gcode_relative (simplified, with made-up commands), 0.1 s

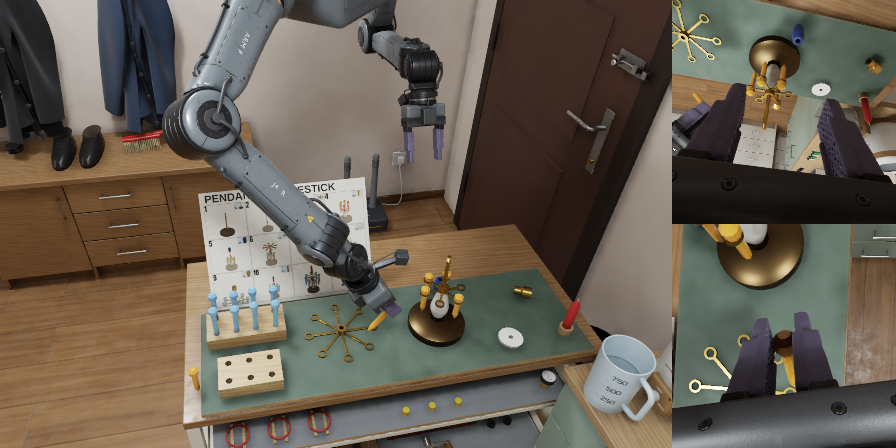R 333 -325 179, 33 44 -84, 79 -61 -1, 19. L 254 6 354, 27 -31 -91, 75 66 0, 60. Base. Camera 592 -1057 1016, -37 69 -63, 87 49 2

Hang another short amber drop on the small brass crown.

T1 G91 G1 X14.2 Y17.6 Z14.5 A6.6 B-5.0 C-0.3 S10.3
